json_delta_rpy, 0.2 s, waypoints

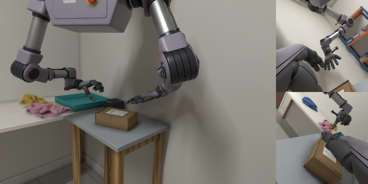R 193 -190 125, 8 20 -98, 15 97 21, 28, tips 55 104 74, 30 143 97, 5 151 105, -20 145 98, -44 122 86. L 248 105 182, -12 -75 -65, 10 64 -76, 67, tips 14 -1 124, 24 -84 125, 5 -84 125, -11 -40 66, -27 -38 59. Base. Camera -634 -351 391, 96 23 -19, 24 -97 4

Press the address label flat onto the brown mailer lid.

{"right": {"position": {"x": -20.5, "y": -7.9, "z": 25.6}, "rotation": {"roll": 0.1, "pitch": 0.0, "yaw": 0.0}, "grip": 0.30, "thumb": {"thumb_x": -0.3, "thumb_y": 0.2, "thumb_z": 0.1}, "index": {"index_x": 0.0, "index_y": -0.7, "index_z": -0.1}, "middle": {"middle_x": 0.0, "middle_y": 3.0, "middle_z": -3.4}, "ring": {"ring_x": 0.0, "ring_y": 0.1, "ring_z": 0.4}, "little": {"little_x": -0.2, "little_y": 0.1, "little_z": 0.1}}, "left": {"position": {"x": -15.8, "y": 14.1, "z": 24.9}, "rotation": {"roll": -0.6, "pitch": 0.1, "yaw": -0.1}, "grip": 0.89, "thumb": {"thumb_x": 0.9, "thumb_y": 6.6, "thumb_z": 0.4}, "index": {"index_x": 1.4, "index_y": -14.9, "index_z": 0.1}, "middle": {"middle_x": 0.0, "middle_y": -14.8, "middle_z": 0.1}, "ring": {"ring_x": -0.2, "ring_y": 0.1, "ring_z": -0.7}, "little": {"little_x": -0.1, "little_y": 0.0, "little_z": -0.5}}, "base": {"forward": 0.4, "left": -0.6, "turn_left": 0.1}}
